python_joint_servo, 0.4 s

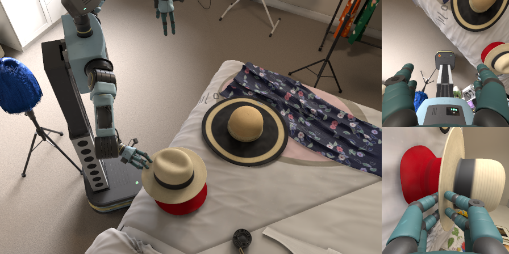R joints -27 70 -67 117 -56 -103 146, 189 -434 989, 71 -64 -29, 22 -19 96, 0, tips 18 -7 131, 19 6 129, -19 6 129, -19 -7 131. L joints 142 8 -109 74 -38 97 -30, 412 -2 1451, 0 0 -100, 0 -100 0, 112, tips 19 66 131, 19 -66 131, -19 -66 131, -19 66 131. Torso joints 911. Camera 71 -1253 2389, 22 56 -80, 95 -32 4
right.servo_j([-0.470, 1.226, -1.173, 2.037, -0.985, -1.793, 2.553])
right.gripper.move(0.000)
right.move_thumb(0.018, -0.007, 0.131)
right.move_index(0.019, 0.006, 0.129)
right.move_middle(-0.019, 0.006, 0.129)
right.move_ring(-0.019, -0.007, 0.131)
left.servo_j([2.481, 0.146, -1.903, 1.292, -0.671, 1.700, -0.523])
left.gripper.move(0.112)
left.move_thumb(0.019, 0.066, 0.131)
left.move_index(0.019, -0.066, 0.131)
left.move_middle(-0.019, -0.066, 0.131)
left.move_ring(-0.019, 0.066, 0.131)
torso.move(0.911)

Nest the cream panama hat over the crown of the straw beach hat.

right.servo_j([-0.511, 1.196, -1.134, 2.022, -1.186, -2.016, 2.482])
right.move_thumb(0.018, 0.022, 0.111)
right.move_index(0.019, -0.028, 0.105)
right.move_middle(-0.019, -0.027, 0.105)
right.move_ring(-0.019, 0.033, 0.093)
left.servo_j([2.481, 0.148, -1.903, 1.295, -0.672, 1.698, -0.522])
